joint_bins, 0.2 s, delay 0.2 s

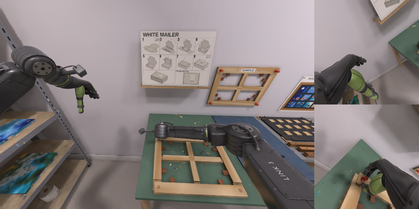R joints 81 11 -103 82 38 -69 87, 582 5 39, 11 -6 -99, 99 0 11, 26, tips 15 27 124, 23 68 125, 6 68 125, -10 41 64, -22 40 58. L joints 93 63 -59 103 75 -92 35, 502 331 337, 1 0 -100, -100 0 -1, 96, tips 15 12 123, 21 -106 124, 4 -106 125, -13 -107 122, -28 -104 102. Torso joints 399. Base. Camera 113 6 589, 84 4 -54, 5 -100 0

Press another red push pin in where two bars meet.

131 129 131 131 131 125 126 69 128 128 128 128 128 128 128 128 128 128 127 129 128 128 128 128 128 128 128 128 128 128 255 128 128 128 128 128 128 128 128 128 128 128 128 128 128 128 128 128 128 128
